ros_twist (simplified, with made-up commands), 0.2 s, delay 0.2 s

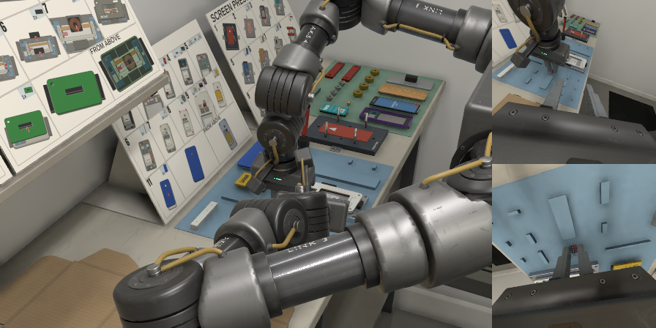R 469 -123 23, 0 -21 -98, 100 4 0, 15. L 360 10 144, 20 -88 -44, -98 -22 0, 40. Base. Camera 18 1048 823, 36 -79 -49, -90 -43 4

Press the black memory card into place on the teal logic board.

right_twist: {linear: {x: -0.002, y: -0.003, z: -0.005}, angular: {x: -0.03, y: 0.01, z: 0.00}}
right_gripper: {position: 0.015}
left_twist: {linear: {x: 0.000, y: 0.000, z: 0.000}, angular: {x: 0.00, y: 0.00, z: 0.00}}
left_gripper: {position: 0.040}
cmd_vel: {linear: {x: 0.000, y: 0.000}, angular: {z: 0.00}}
